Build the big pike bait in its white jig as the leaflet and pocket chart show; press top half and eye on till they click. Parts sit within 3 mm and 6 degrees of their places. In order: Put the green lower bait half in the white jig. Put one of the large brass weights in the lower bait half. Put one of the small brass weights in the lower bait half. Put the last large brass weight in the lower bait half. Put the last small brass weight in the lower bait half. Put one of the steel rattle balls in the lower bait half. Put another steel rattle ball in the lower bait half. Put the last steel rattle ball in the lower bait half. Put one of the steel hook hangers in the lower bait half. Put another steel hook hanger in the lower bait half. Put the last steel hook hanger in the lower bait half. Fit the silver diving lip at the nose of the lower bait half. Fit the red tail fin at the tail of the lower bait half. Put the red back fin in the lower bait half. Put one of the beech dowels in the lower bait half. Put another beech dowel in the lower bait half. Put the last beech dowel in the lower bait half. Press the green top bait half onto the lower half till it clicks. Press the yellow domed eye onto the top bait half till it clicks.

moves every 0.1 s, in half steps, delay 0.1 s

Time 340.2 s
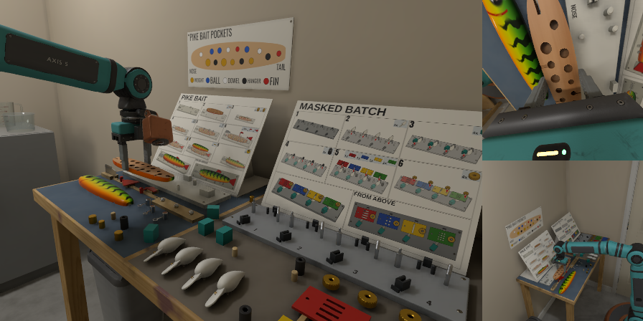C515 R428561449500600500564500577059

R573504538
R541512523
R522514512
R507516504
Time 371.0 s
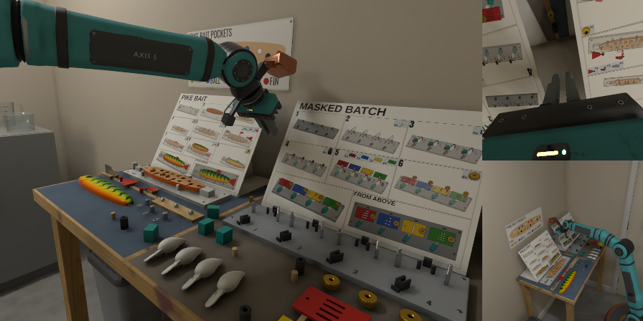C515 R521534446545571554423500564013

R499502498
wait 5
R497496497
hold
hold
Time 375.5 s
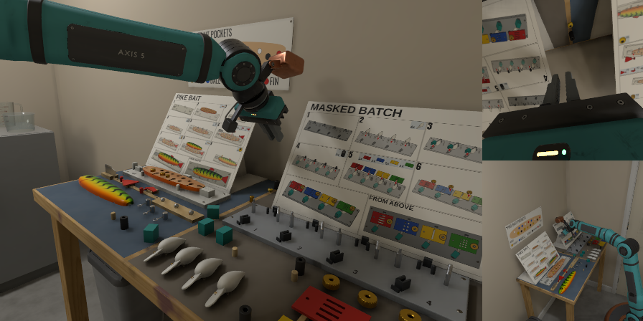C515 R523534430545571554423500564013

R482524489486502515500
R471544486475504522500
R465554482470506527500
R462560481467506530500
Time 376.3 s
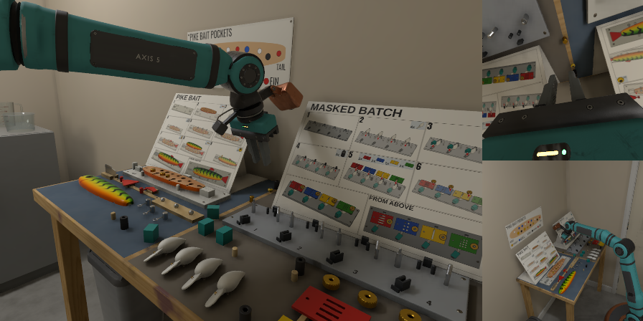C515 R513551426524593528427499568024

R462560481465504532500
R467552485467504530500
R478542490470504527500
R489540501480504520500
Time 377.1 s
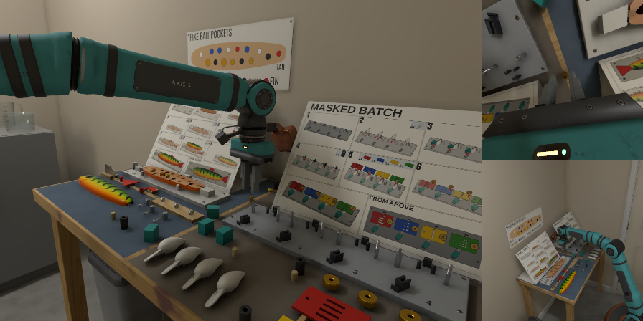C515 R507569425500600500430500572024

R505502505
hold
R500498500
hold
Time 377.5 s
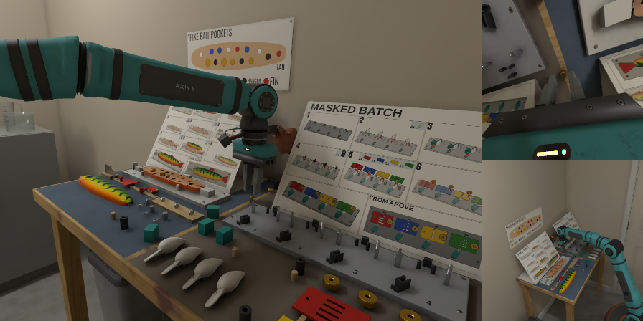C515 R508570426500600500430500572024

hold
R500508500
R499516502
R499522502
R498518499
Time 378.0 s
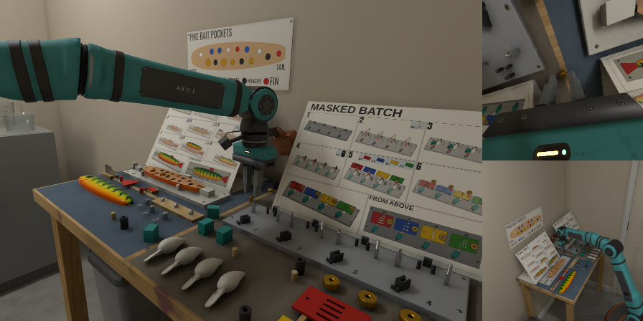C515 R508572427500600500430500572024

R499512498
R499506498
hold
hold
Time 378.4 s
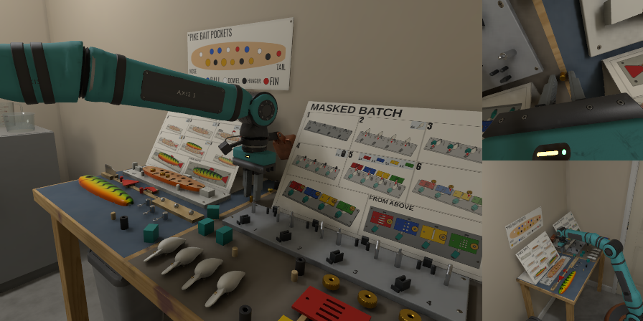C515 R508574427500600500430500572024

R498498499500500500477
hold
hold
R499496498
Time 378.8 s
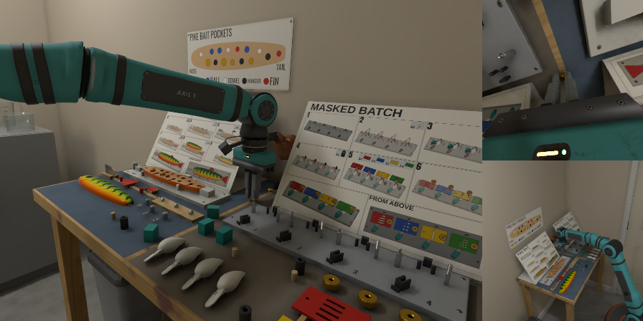C515 R508574427500600500430500572010

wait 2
R494468498
R489442501500502500500
R478432504500512500500
R467446508500524500500
R456470511500536500500
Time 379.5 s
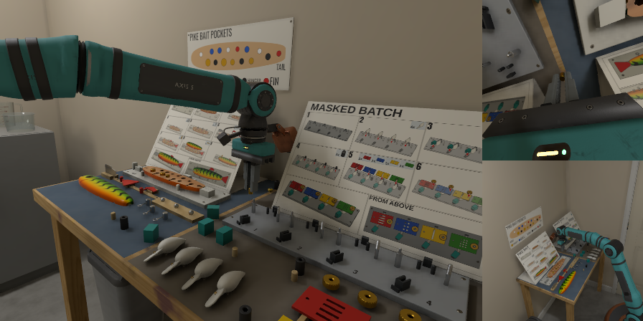C515 R506566428500600500433500574010

R451482512500544500500
R446490515500546500500
R444490514500546500500
R440490515500546500500
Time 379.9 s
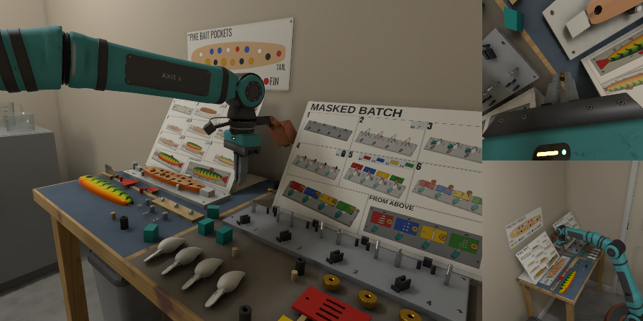C515 R499564430500600500451500587010

R440490515500546500500
R440492515500548500500
R440492515500548500500
R440492517500548500500
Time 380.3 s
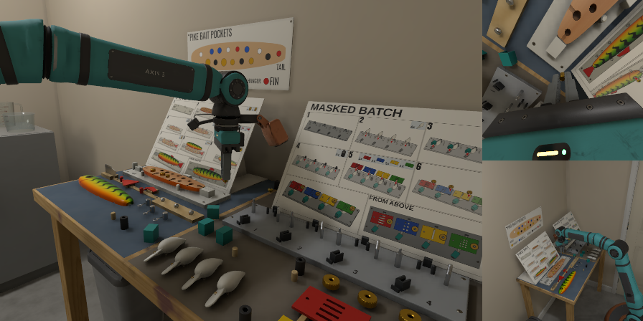C515 R489562433500600500478500598010

R440492515500546500500
R442490516500546500500
R440492517500546500500
R441490517500546500500
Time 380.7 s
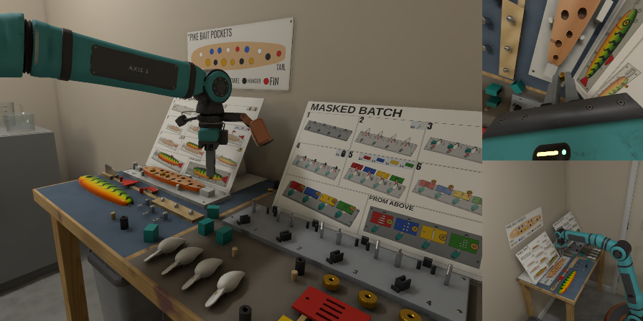C515 R477562437500600500511500599010

R440492517500546500500
R440492515500548500500
R441492513500548500500
R445492512500546500500
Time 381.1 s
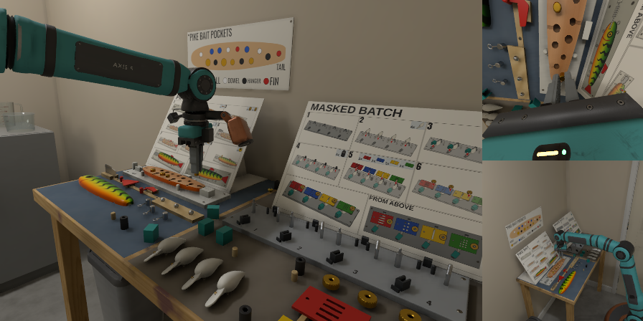C515 R469561440500600500536500593010

R454494510502544501500
R462502511501534502500
R467510508499524502500
R478518506500512500500
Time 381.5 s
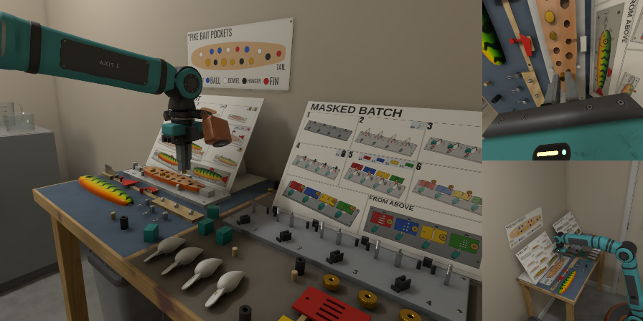C515 R459561442500600500561500579010

R487522503
R494518500
R497514497
hold
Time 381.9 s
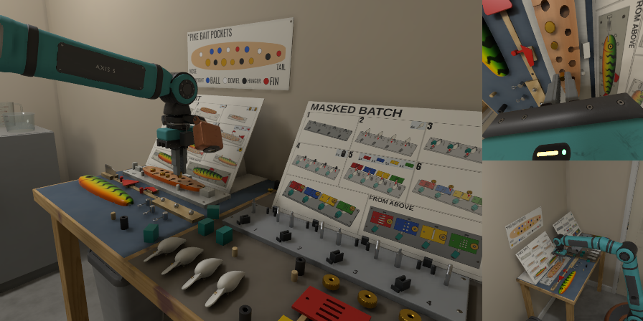C515 R457564443500600500564500577010

R499502498
hold
R498500499
hold
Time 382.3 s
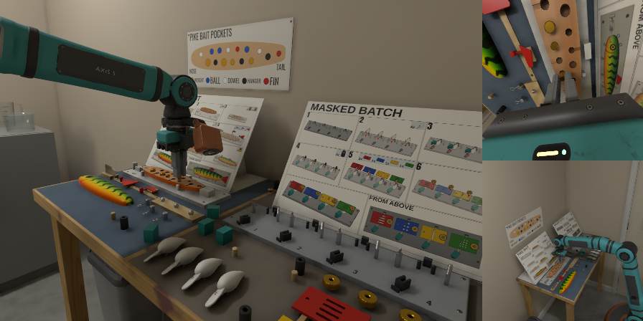C515 R457566443500600500564500577010

hold
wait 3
R497500497
R497504497
R497508497
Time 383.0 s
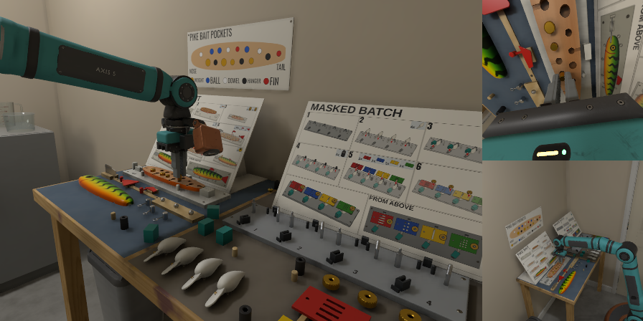C515 R457566443500600500564500577010

R499510498
R499512498
R499508498
hold
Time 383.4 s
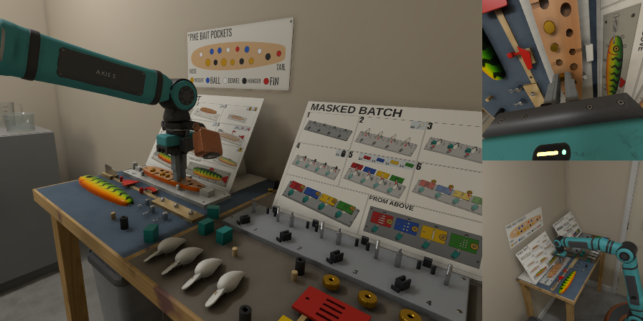C515 R457568443500600500564500577010

hold
hold
R499498498500502500510
R499498498500502500506
hold
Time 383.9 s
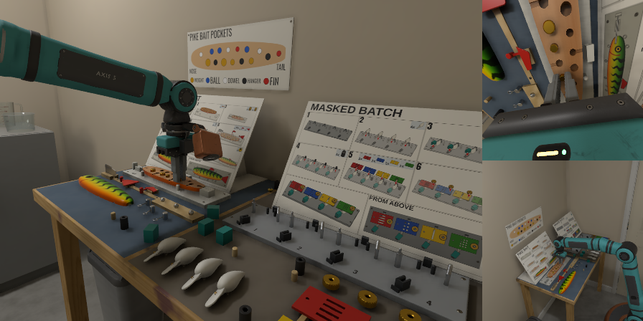C515 R457569443500600500564500577012

hold
R498496499
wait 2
R499470496
R497446489500496500500
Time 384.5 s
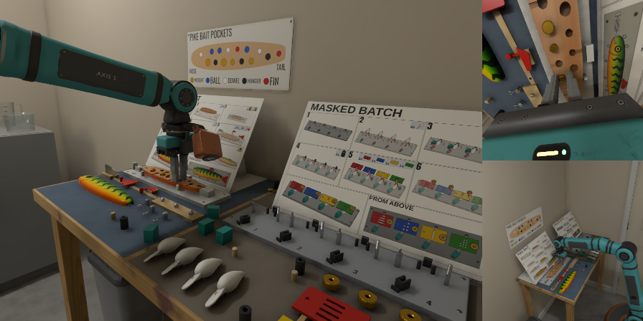C515 R457568443500600500565500576016

R489448462500484500500
R483474433500472500507
R479502407500460500500
R477516401500458500500
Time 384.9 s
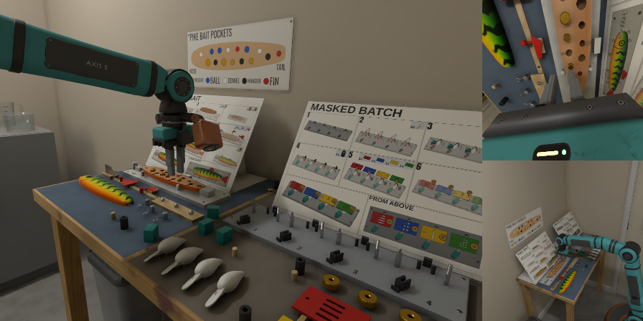C515 R455562434500600500553500585023

R478524411500464500500
R483528431500476500500
R489526456
R493520473
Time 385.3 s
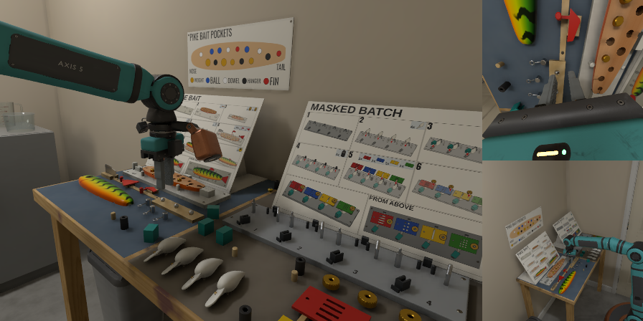C515 R452567421500600500538500593023

R494512484
R496506491
hold
hold
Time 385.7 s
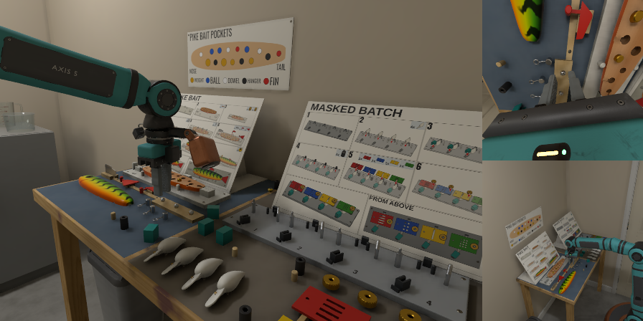C515 R451570419500600500538500593023

R499498498
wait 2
R499508498
R498518499
R498524499
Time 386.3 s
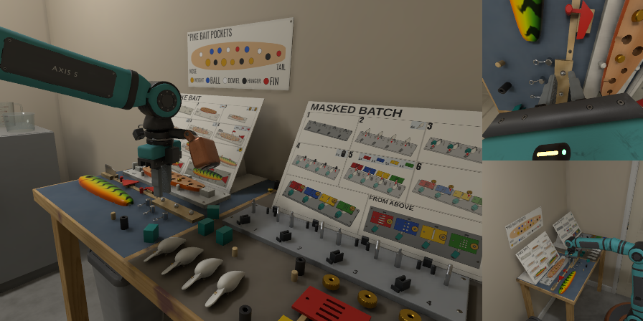C515 R451571419500600500538500593023

R498520499
R499512498
hold
hold
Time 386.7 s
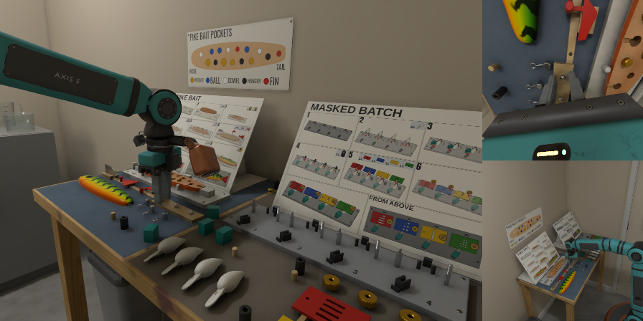C515 R451574419500600500538500593023

hold
R499498498501500498477
hold
R499498498
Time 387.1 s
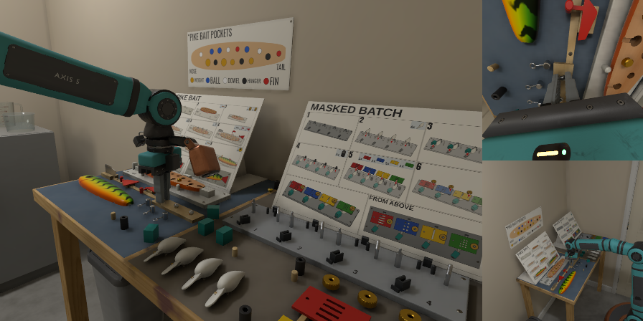C515 R451574419500600500538500593011

hold
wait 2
R498470501
R495444509
R485430541500498500500
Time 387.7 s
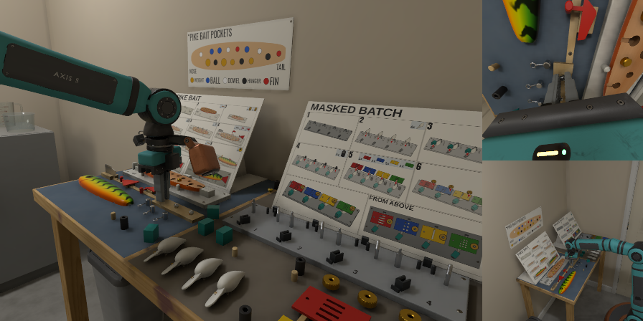C515 R451572419500600500538500593010

R475440576
R467462609499496502500
R465476621
R462482625
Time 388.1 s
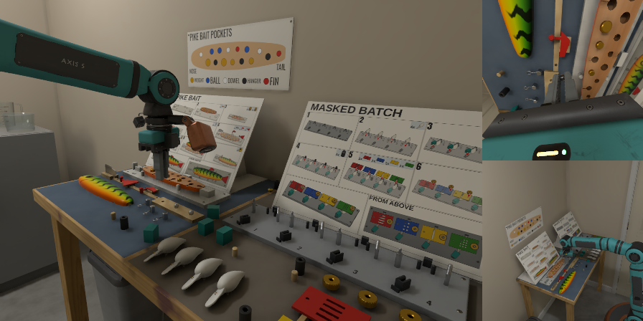C515 R447563436500600499536501593010

R462484626502498501500
R461486624
R462488618502496501500
R471502594
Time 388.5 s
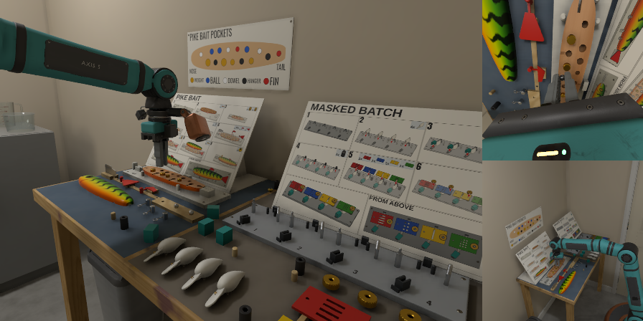C515 R441561456500600499535501594010

R479516565
R489524532
R494524513
R498516501
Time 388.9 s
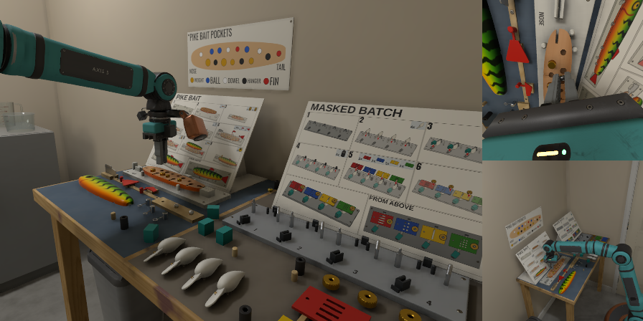C515 R438564467500600500534500594010

R499510498
R499506498
hold
hold
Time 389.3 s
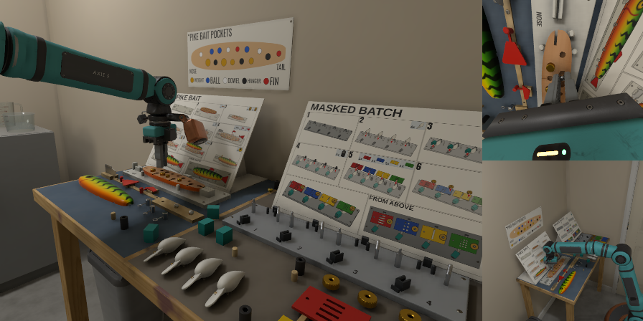C515 R438566467500600500534500594010

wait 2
R499498498
hold
R499502498
R498506499
R498510499
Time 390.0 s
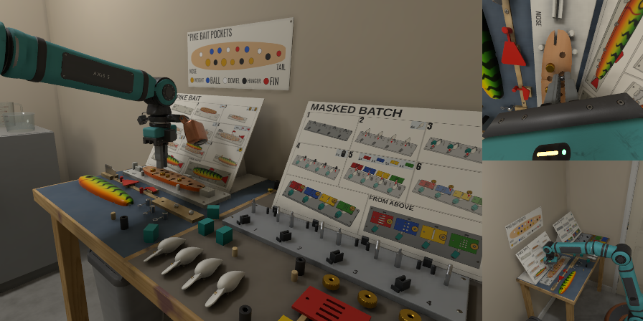C515 R438567467500600500534500594010

R498508499
hold
hold
hold
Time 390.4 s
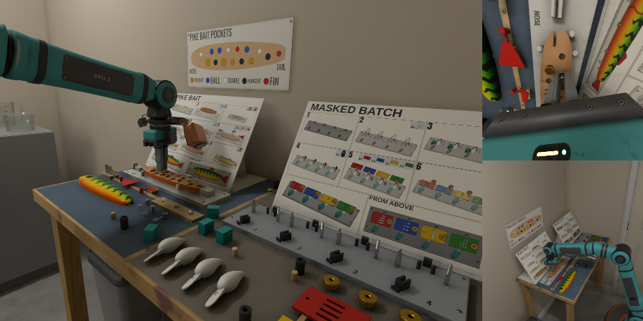C515 R438569467500600500534500594010

R499496498501500498510
R499498498500500500505
hold
hold
R499496498
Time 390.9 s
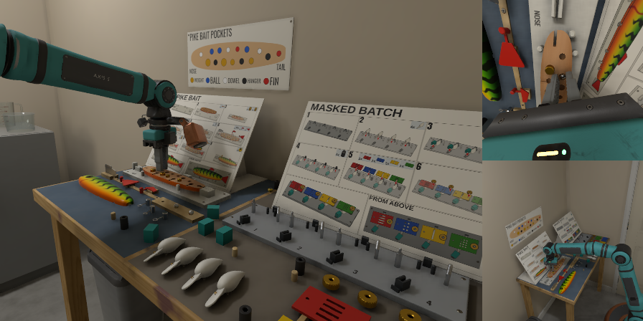C515 R438569467500600500534500594015

hold
hold
R499470498
R503448490501502498500
R515444460501510498500
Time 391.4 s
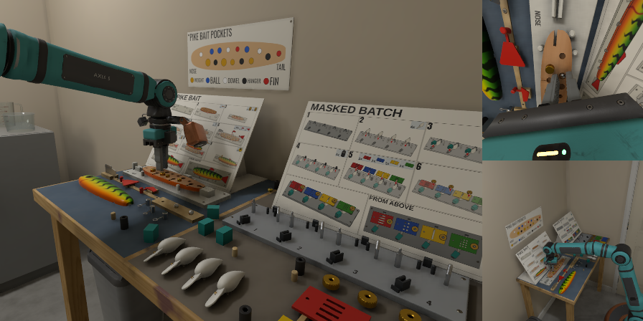C515 R438567467500600500534500594015

R528464427500520500508
R542488397500530500500
R548502384500534500500
R549508379500536500500
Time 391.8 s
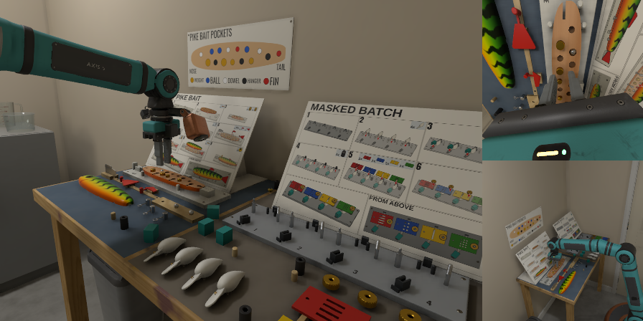C515 R444561452500600500548500588023

R549508379500536500500
R550508377500536500500
R550508377498536499500
R549508379498536499500
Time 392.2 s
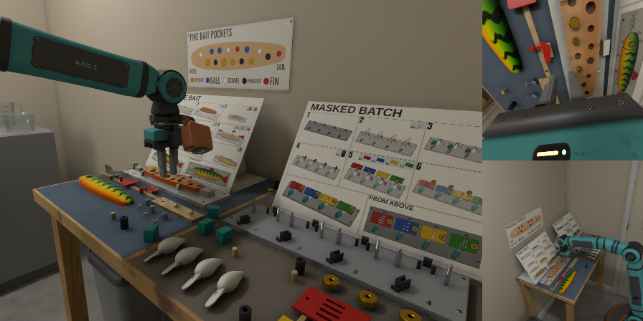C515 R453563431500600501566500575023

R547512386498534499500
R537516407499526498500
R527522429499516498500
R516522457
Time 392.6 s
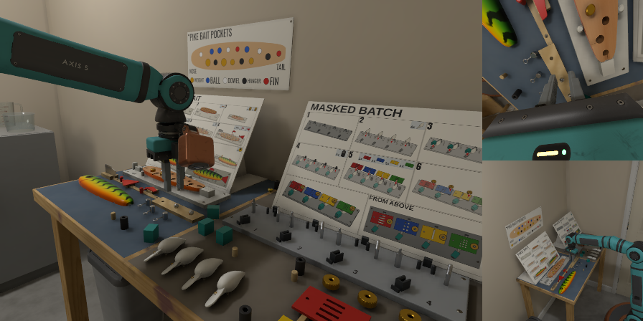C515 R460566415500600501578500563023

R509518473
R504512486
R500506492
hold
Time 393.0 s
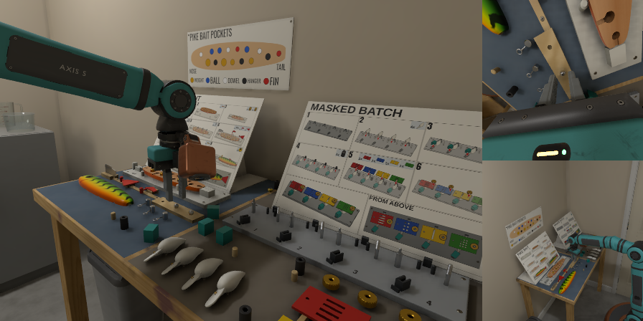C515 R462569410500600500579500562023

R499498498
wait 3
R498506499
R498516499
R498522499
